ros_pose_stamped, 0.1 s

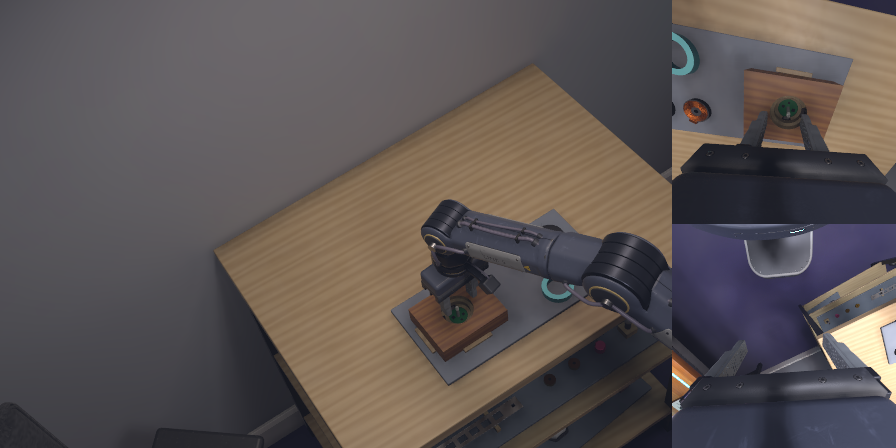R 377 9 252, 0 0 -100, 0 100 0, 110. L 441 648 74, 0 0 -100, -49 87 0, 47. Camera -468 697 1563, 60 8 -80, -10 -98 -18
right_pose: {position: {x: 0.3770, y: 0.0090, z: 0.2523}, orientation: {x: 0.000, y: -1.000, z: 0.001, w: 0.001}}
right_gripper: {position: 0.1100}
left_pose: {position: {x: 0.4411, y: 0.6479, z: 0.0741}, orientation: {x: -0.254, y: 0.967, z: 0.000, w: 0.002}}
left_gripper: {position: 0.0470}

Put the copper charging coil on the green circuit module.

right_pose: {position: {x: 0.3773, y: 0.0088, z: 0.2523}, orientation: {x: 0.000, y: -1.000, z: 0.000, w: 0.000}}
left_pose: {position: {x: 0.4655, y: 0.6157, z: 0.0780}, orientation: {x: -0.203, y: 0.979, z: 0.000, w: 0.001}}
left_gripper: {position: 0.0623}
